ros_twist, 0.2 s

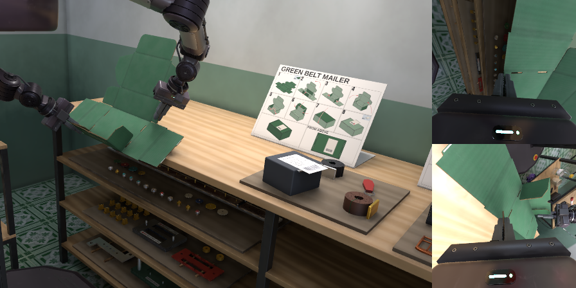R 452 -144 897, -11 52 -85, -82 44 37, 2. L 321 134 801, 72 -18 -66, 68 1 74, 3. Base. Camera -455 -1148 1282, 73 60 -33, 65 -75 8

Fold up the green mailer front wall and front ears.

right_twist: {linear: {x: -0.004, y: 0.049, z: -0.034}, angular: {x: -0.19, y: -0.20, z: -0.52}}
right_gripper: {position: 0.000}
left_twist: {linear: {x: 0.004, y: 0.032, z: 0.031}, angular: {x: 0.00, y: 0.59, z: 0.03}}
left_gripper: {position: 0.000}
cmd_vel: {linear: {x: 0.000, y: 0.000}, angular: {z: 0.00}}
